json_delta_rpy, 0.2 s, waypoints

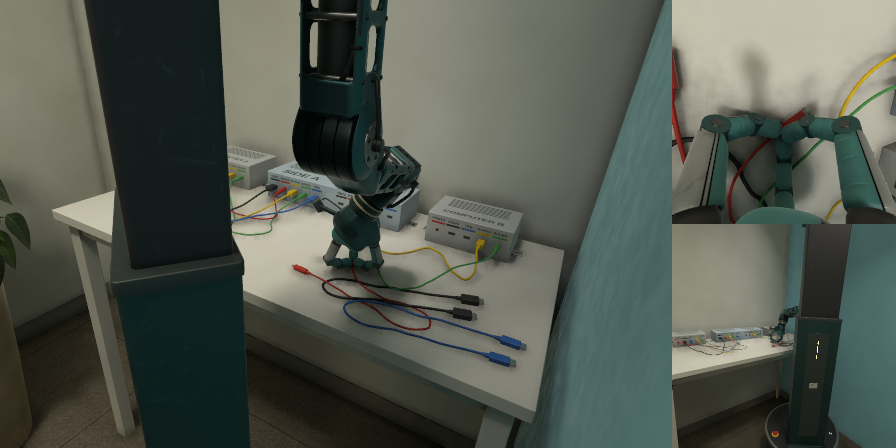R 231 226 3, 17 34 -92, 98 3 19, 3, tips 0 -12 135, 6 3 131, -9 5 135. Base. Camera -135 -453 454, 39 82 -43, 91 -40 5

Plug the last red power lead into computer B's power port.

{"arm": {"position": {"x": 0.0, "y": 0.0, "z": 8.9}, "rotation": {"roll": -0.1, "pitch": 0.1, "yaw": -0.1}, "grip": 0.00, "thumb": {"thumb_x": 0.0, "thumb_y": 7.0, "thumb_z": -4.0}, "index": {"index_x": -3.9, "index_y": -1.9, "index_z": -0.7}, "middle": {"middle_x": 9.0, "middle_y": -5.0, "middle_z": -6.0}}}
